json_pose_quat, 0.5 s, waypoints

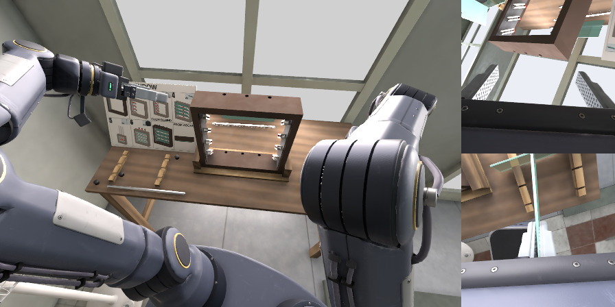R 503 -167 278, 15 -4 -99, 9 -99 6, 4. L 372 387 438, 66 -52 -54, 41 85 -32, 110. Base. Camera 42 31 750, 57 24 -78, 39 -92 0
{"right": {"position": [0.503, -0.167, 0.278], "rotation": [0.025, 0.996, 0.046, 0.076], "gripper": 0.004}, "left": {"position": [0.372, 0.387, 0.438], "rotation": [0.414, 0.120, 0.870, -0.242], "gripper": 0.110}, "base": [0.000, 0.000, 0.000]}

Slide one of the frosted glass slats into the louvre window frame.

{"right": {"position": [0.450, -0.112, 0.273], "rotation": [-0.033, 0.940, 0.319, 0.121], "gripper": 0.000}}
